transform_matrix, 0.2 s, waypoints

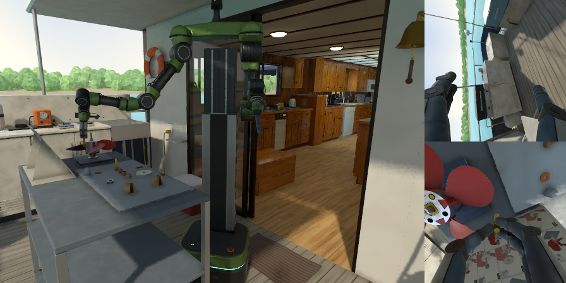R 412 -713 190, 6 -5 -100, 82 57 2, 2, tips 0 -11 146, 12 8 147, -12 8 147. L 496 313 331, 91 20 -37, -36 -8 -93, 126, tips 0 75 145, 12 -74 147, -12 -74 147. Base. Camera 1697 360 456, -96 -22 -20, -23 97 0
right matrix: -0.563 0.824 0.064 0.412 0.823 0.566 -0.054 -0.713 -0.081 0.022 -0.996 0.190; gripper: 0.002; thumb: 0.000 -0.011 0.146; index: 0.012 0.008 0.147; middle: -0.012 0.008 0.147
left matrix: 0.216 -0.359 0.908 0.496 -0.976 -0.077 0.202 0.313 -0.002 -0.930 -0.367 0.331; gripper: 0.126; thumb: 0.000 0.075 0.145; index: 0.012 -0.074 0.147; middle: -0.012 -0.074 0.147
base: 0.000 0.000 0.000

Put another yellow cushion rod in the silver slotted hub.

right matrix: -0.381 0.923 0.041 0.359 0.921 0.383 -0.064 -0.764 -0.075 0.014 -0.997 0.207; gripper: 0.000; thumb: 0.000 -0.009 0.146; index: 0.012 0.007 0.146; middle: -0.012 0.007 0.146
left matrix: 0.217 -0.360 0.908 0.496 -0.976 -0.079 0.202 0.312 -0.001 -0.930 -0.368 0.331
